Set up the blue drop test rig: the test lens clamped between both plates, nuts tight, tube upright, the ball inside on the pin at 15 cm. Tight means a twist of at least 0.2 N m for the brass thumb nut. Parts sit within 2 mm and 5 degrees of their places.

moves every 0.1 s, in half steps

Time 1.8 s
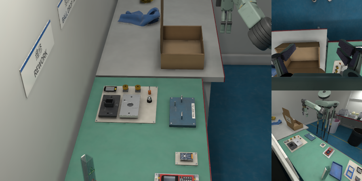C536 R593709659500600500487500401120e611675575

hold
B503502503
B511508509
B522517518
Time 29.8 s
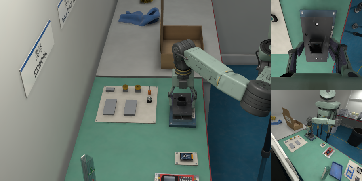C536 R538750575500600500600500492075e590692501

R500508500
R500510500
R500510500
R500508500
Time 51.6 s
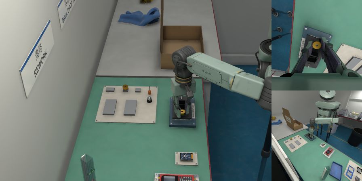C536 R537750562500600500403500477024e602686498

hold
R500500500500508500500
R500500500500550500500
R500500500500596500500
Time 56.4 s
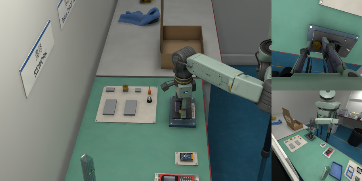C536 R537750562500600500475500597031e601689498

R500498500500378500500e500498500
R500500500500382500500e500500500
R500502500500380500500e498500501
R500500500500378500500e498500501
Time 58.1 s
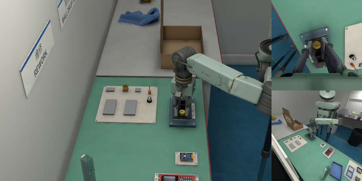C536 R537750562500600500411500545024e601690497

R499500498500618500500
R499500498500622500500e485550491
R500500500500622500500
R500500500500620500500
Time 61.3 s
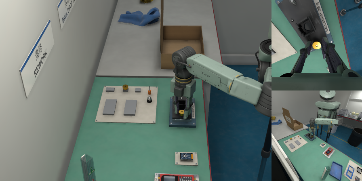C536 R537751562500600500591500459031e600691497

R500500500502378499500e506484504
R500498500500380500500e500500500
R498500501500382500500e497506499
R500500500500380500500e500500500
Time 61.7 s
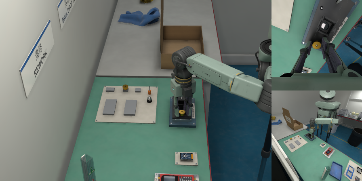C536 R537751562500600500589500545031e601689498

R500500500500378500500e499504498
R500500500500378500500e502498499
R500500500500380500500e500500500
R500500500500380500500e502498499
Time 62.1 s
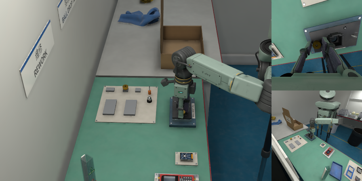C536 R537751562500600500520500598031e601688498

R500500500500380500500e499504498
R500500500500380500500e500498500
R500500500500380500500e500502500
R500500500500380500500e503496501
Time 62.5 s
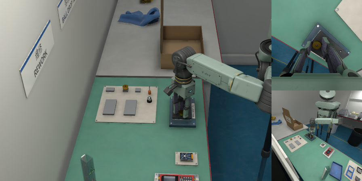C536 R537751562500600500436500577031e601689498

R500500500500378500500e500500500
R500500500500380500500e500498500
R500500500500382500500e499502498
R500500500500386500488
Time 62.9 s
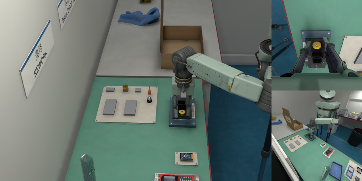C536 R537751562500600500400500498031e601688498

R501500502500430500500
R500500500500476500500
R500500500
hold
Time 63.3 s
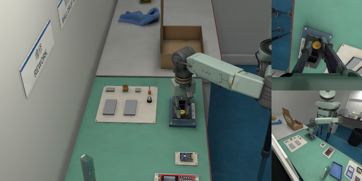C536 R537751562500600500403500477024e602685499

hold
R500500500500508500500e498512496
R500500500500550500500
R500500500500596500500
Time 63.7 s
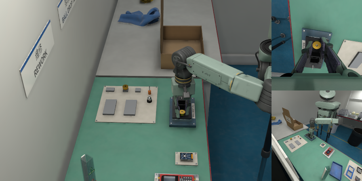C536 R537751562500600500400500502024e601688498

R500500500500614500500
R500500500500620500500
R500500500500618500500e487548491
R500500500500620500500
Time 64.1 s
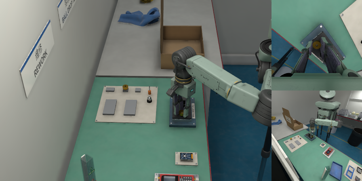C536 R537751562500600500430500571024e598698496

R500500500500622500500
R500500500500622500500
R500500500500620500500e498504501
R500500500500620500500
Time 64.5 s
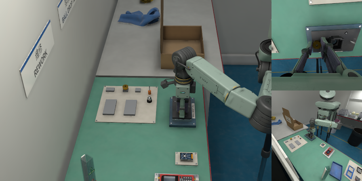C536 R537751561500600500514500599024e597703495

R500500500500618500500e503490501
R501500502500618500500
R501500502500620500500e500500500
R501500502500624500500e501494502
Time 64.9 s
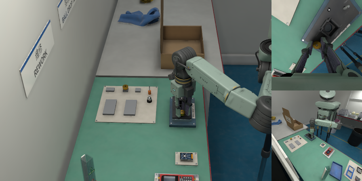C536 R537751561500600500591500541024e597703495

R501498502500620500500
R501498502500620500500e500498500
R501498502500622500500e500498500
R501498502500620500500e496504502
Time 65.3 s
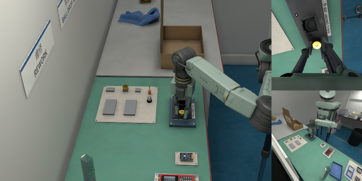C536 R537751562500600500589500454024e597703495

R501498502500620500500e502498499
R501498502500620500500e498500501
R503498501500620500500e503490501
R503498501500618500500e502498499
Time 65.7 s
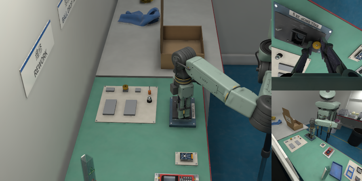C536 R537751562500600500532500405024e597703495

R502498499500604500500
R497498499500584500500
R498498501498552501500
R501498502500522500500
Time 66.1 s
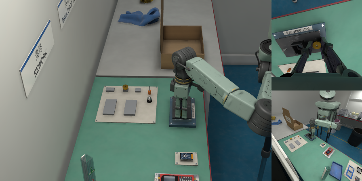C536 R537751562500600500471500404024e596706495

R500498500500510500500
R500498500500510500500
R500498500500510500500
R500498500500508500500
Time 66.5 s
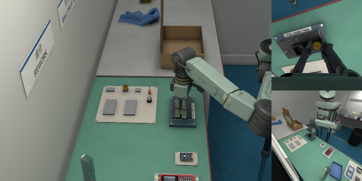C536 R537751562500600500466500406024e596707495

R500498500500508500500
R500498500500508500500
R500498500500506500500
hold
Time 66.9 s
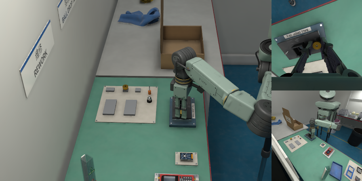C536 R537751562500600500462500407024e596707495

hold
hold
hold
R499496503
hold
hold
R500500500500500500500
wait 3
R500500500500500500510
R500500500500500500507
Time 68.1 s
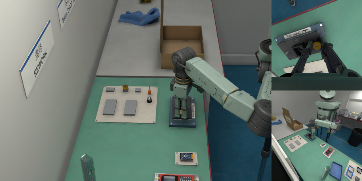C536 R537751562501600500462500407026e595707495

hold
hold
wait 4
R500502500500502500500
hold
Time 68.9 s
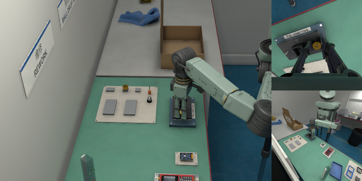C536 R537751562501600500462500408031e595707495

hold
R500500500501500502500
hold
R500498500
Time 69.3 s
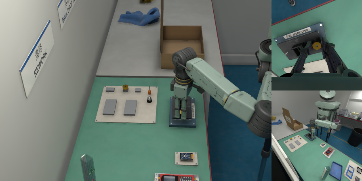C536 R537751562500600500461500408031e596708495

R500486500
R499468503500500500507e500470504
R492454510500494500500e491450513
R479446521500484500500
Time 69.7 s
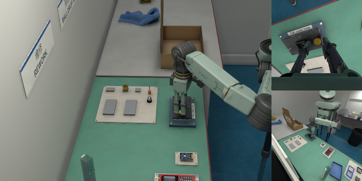C536 R536744563500600500465500406038e595702496

R455462545500470500500
R432488567499454498500
R416504581500444500500
R413508584500440500500
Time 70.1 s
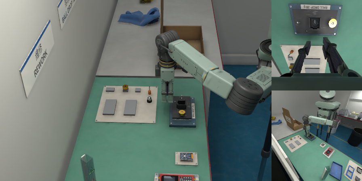C536 R521741577501600500498500400038e580693506

R411510585501440502500
R409510588501438502500
R410510586501440502500
R411508585501440502500
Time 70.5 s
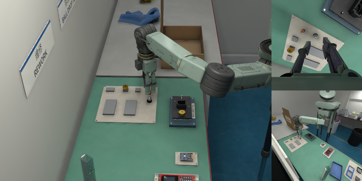C536 R501743596501600500543500410038e561689525

R413508584499440503500
R416508581499442503500
R426508569501450502500
R440508556501460502500
